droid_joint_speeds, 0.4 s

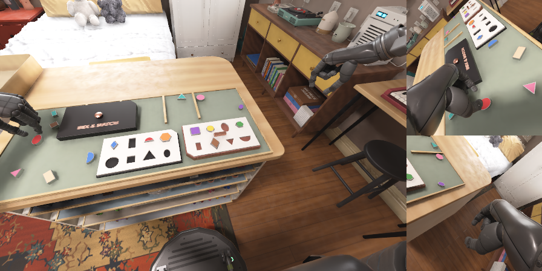R joints 85 85 -51 94 100 -79 -15, 468 -469 144, 0 0 -100, 91 42 0, 16, tips 15 25 124, 15 69 126, 6 43 74, -10 40 66, -21 39 60. L joints 101 62 -86 66 125 -90 -80, 523 396 58, 0 0 -100, -7 100 0, 9, tips 15 -29 124, 15 -64 126, 6 -43 74, -10 -40 66, -22 -39 59. Torso joints 184. Base. Camera 152 -18 418, 58 -16 -80, -22 -98 4

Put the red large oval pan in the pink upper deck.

[0.00, 0.00, 0.00, 0.00, 0.00, 0.00, 0.00, 0.83, 0.000, 0.000, 0.000, 0.000, 0.000, 0.000, 0.000, 0.000, 0.000, 0.000, 0.000, 0.000, 0.000, 0.000, 0.000, -0.05, 0.02, 0.01, -0.07, -0.01, 0.05, 0.01, 0.90, 0.000, 0.000, 0.000, 0.000, 0.000, 0.000, 0.000, 0.000, 0.000, 0.000, 0.000, 0.000, 0.000, 0.000, 0.000, -0.001, 0.000, 0.000, 0.000]
